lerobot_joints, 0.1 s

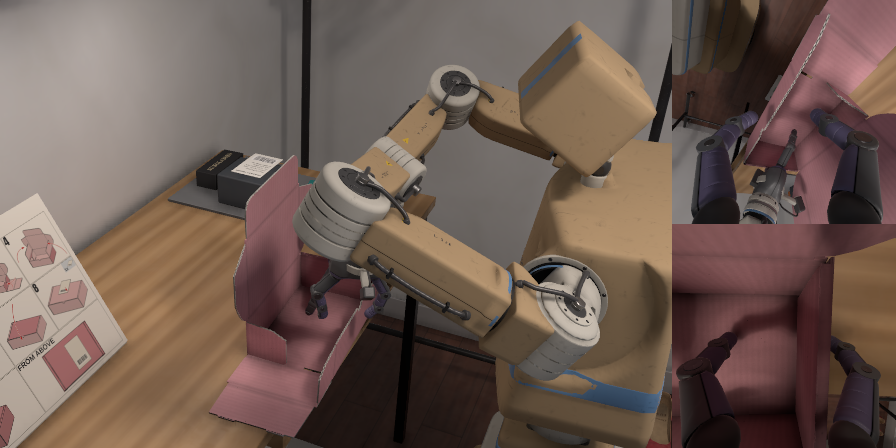R joints 111 -1 -119 89 -62 -4 -91, 482 -81 18, 38 -2 -92, 2 -100 3, 103, tips 0 -64 145, 0 56 147. L joints 122 18 -100 119 -70 11 47, 366 98 121, 20 -14 -97, 83 56 9, 62, tips 0 39 146, 0 -39 147. Torso joints 399. Base. Camera -17 1110 897, 33 -81 -49, -92 -39 3
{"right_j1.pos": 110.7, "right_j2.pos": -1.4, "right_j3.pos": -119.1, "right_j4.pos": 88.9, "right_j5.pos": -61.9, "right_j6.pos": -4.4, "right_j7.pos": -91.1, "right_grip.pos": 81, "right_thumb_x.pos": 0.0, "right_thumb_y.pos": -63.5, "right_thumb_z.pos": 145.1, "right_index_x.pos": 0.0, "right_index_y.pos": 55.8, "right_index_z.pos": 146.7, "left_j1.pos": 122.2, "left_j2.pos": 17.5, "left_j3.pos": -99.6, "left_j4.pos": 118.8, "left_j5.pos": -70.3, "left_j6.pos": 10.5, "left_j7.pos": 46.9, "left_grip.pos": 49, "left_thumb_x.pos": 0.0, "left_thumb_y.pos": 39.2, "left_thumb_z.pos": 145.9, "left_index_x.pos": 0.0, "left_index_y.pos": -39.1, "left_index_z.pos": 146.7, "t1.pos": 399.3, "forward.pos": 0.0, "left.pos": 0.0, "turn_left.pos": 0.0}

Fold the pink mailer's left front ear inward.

{"right_j1.pos": 110.0, "right_j2.pos": -3.6, "right_j3.pos": -120.2, "right_j4.pos": 86.9, "right_j5.pos": -63.1, "right_j6.pos": -3.8, "right_j7.pos": -91.5, "right_grip.pos": 69, "right_thumb_x.pos": 0.0, "right_thumb_y.pos": -54.5, "right_thumb_z.pos": 147.1, "right_index_x.pos": 0.0, "right_index_y.pos": 56.2, "right_index_z.pos": 146.6, "left_j1.pos": 121.1, "left_j2.pos": 27.1, "left_j3.pos": -96.6, "left_j4.pos": 127.9, "left_j5.pos": -70.1, "left_j6.pos": 18.3, "left_j7.pos": 51.5, "left_grip.pos": 49, "left_thumb_x.pos": 0.0, "left_thumb_y.pos": 38.9, "left_thumb_z.pos": 146.0, "left_index_x.pos": 0.0, "left_index_y.pos": -39.0, "left_index_z.pos": 146.7, "t1.pos": 398.9, "forward.pos": 0.0, "left.pos": 0.0, "turn_left.pos": 0.0}
